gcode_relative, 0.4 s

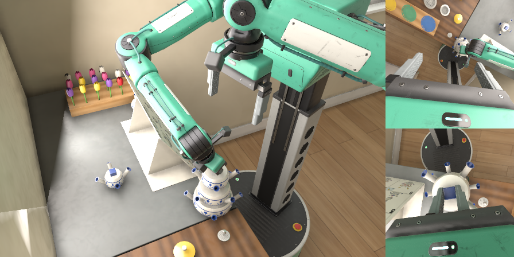R 414 43 996, -47 0 -88, -2 100 1, 24. L 541 180 1419, 1 -1 -100, 0 -100 1, 110. Base. Camera 980 517 1862, -50 -52 -69, -73 68 2

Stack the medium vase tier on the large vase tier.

T1 G91 G1 X-2.9 Y-1.6 Z-11.0 A0.0 B0.0 C0.0 S0.7
